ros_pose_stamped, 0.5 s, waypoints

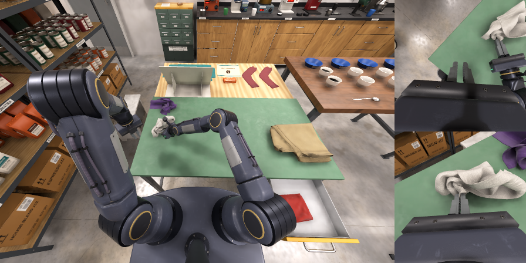R 582 244 819, 37 65 -66, 87 -50 0, 2. L 442 335 982, 0 -1 -100, 66 -75 0, 12. Base. Head 0 55. Camera 46 1 1590, 57 0 -82, 0 -100 0
right_pose: {position: {x: 0.5815, y: 0.2440, z: 0.8189}, orientation: {x: -0.789, y: -0.458, z: -0.355, w: 0.206}}
right_gripper: {position: 0.0019}
left_pose: {position: {x: 0.4420, y: 0.3353, z: 0.9817}, orientation: {x: 0.936, y: 0.353, z: -0.001, w: 0.002}}
left_gripper: {position: 0.0123}
base: {forward: 0.0000, left: 0.0000, turn_left: 0.000}
head: {pan: 0.000, tilt: 0.960}

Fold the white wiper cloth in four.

right_pose: {position: {x: 0.5796, y: 0.2383, z: 0.8406}, orientation: {x: -0.792, y: -0.465, z: -0.341, w: 0.200}}
right_gripper: {position: 0.0000}
left_pose: {position: {x: 0.4378, y: 0.3353, z: 0.9860}, orientation: {x: 0.950, y: 0.312, z: -0.002, w: 0.002}}
base: {forward: 0.0000, left: -0.0001, turn_left: 0.000}
